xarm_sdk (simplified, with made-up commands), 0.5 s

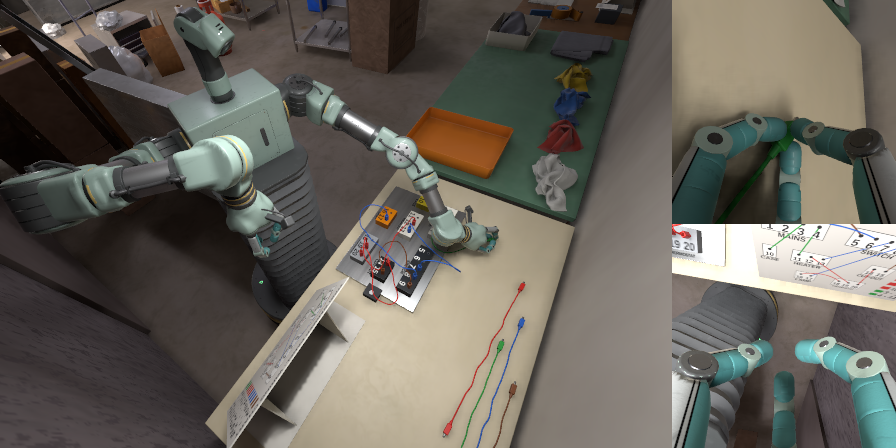R 437 -120 400, 0 0 -100, 0 -100 0, 23, tips 0 -19 146, 17 9 147, -17 10 147. L 649 547 13, 30 76 -58, 22 53 82, 9, tips 0 15 146, 11 0 143, -11 0 143. Base. Camera 858 -158 947, -53 28 -80, 58 81 -10
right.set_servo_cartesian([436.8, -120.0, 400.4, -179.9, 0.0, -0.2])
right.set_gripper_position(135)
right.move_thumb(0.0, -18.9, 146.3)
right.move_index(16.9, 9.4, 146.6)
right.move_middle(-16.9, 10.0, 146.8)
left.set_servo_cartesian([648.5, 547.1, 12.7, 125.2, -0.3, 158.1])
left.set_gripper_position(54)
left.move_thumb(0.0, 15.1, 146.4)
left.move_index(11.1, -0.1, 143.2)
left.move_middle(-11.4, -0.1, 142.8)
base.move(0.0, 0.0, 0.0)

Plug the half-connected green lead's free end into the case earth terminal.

right.set_servo_cartesian([436.7, -120.0, 400.4, -179.9, -0.1, -0.2])
right.set_gripper_position(136)
right.move_thumb(0.0, -19.0, 146.3)
right.move_index(17.0, 9.4, 146.5)
right.move_middle(-16.6, 9.8, 146.7)
left.set_servo_cartesian([635.8, 545.0, 80.1, 137.7, 0.0, 164.3])
left.set_gripper_position(0)
left.move_thumb(0.0, 14.2, 146.5)
left.move_index(-4.9, 2.5, 134.4)
left.move_middle(5.2, 3.0, 133.7)
base.move(0.1, -0.1, 0.0)
